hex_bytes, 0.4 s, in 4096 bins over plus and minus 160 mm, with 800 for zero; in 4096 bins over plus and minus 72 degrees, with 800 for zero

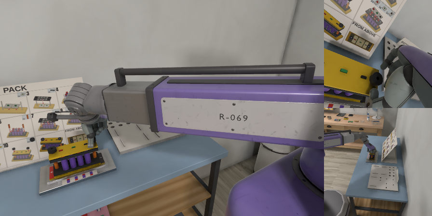R -240 391 567, 0 100 -1, -18 1 98, 23, tips 16 19 106, 16 78 105, 6 36 86, -8 31 77, -18 32 67. Base. Camera 1317, 0 42 91, 100 0 0

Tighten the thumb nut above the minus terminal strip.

7FC80057D800800800BF9800800800800800800800800800800800800800800800800800800
